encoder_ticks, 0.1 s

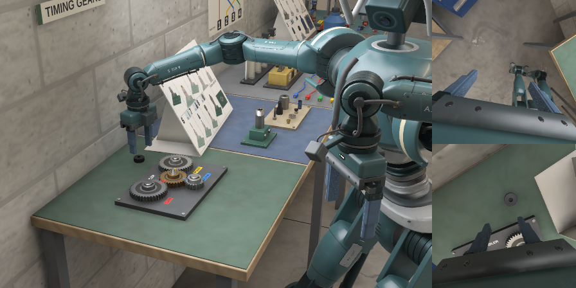R joints 88 55 -103 59 -83 77 -124, 536 -470 73, -1 0 -100, -79 -61 1, 57. L joints 0 112 17 124 117 -91 38, 317 344 287, 0 0 -100, 0 -100 0, 110. Torso joints 410. Base. Camera 767 1049 789, -27 -87 -42, -96 29 0
3047,2669,871,2721,1101,2921,640,57,2045,3318,2243,3463,3381,1015,2480,110,410,0,0,2048

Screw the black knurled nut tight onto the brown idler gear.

3017,2662,879,2638,1117,2908,632,57,2044,3319,2244,3463,3381,1015,2480,110,410,0,0,2048
